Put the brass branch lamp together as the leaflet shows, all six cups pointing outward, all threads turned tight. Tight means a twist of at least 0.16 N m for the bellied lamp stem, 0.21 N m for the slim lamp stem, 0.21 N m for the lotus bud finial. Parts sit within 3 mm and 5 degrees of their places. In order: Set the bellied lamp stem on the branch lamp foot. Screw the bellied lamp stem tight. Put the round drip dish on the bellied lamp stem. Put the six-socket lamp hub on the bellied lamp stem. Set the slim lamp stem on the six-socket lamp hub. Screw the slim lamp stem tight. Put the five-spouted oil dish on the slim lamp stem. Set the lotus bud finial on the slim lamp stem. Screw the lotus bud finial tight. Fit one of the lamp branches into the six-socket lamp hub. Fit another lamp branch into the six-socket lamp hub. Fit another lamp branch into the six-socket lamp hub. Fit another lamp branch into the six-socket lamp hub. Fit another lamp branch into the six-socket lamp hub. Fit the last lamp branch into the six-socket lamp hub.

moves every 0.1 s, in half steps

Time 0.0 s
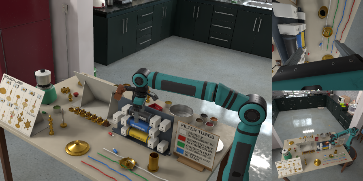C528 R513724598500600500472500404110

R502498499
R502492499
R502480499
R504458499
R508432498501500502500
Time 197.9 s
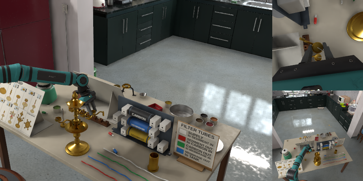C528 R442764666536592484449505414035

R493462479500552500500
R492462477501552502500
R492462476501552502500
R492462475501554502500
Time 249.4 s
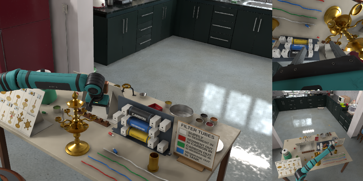C528 R459714590505590544401498515080

R492454432541496490500
R492462445533496491500
R492470459524498495500
R495480476514498496500
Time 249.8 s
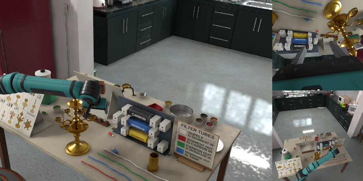C528 R458708581507580560401500512080

hold
hold
hold
hold
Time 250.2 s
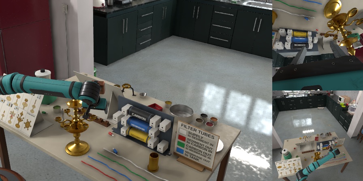C528 R459708581508579561401500512080

hold
hold
hold
hold
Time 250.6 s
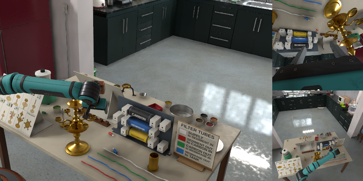C528 R459708581508579561401500512080

hold
hold
hold
hold
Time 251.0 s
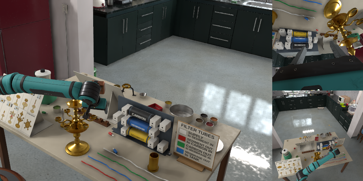C528 R459708581508579561401500512080

done
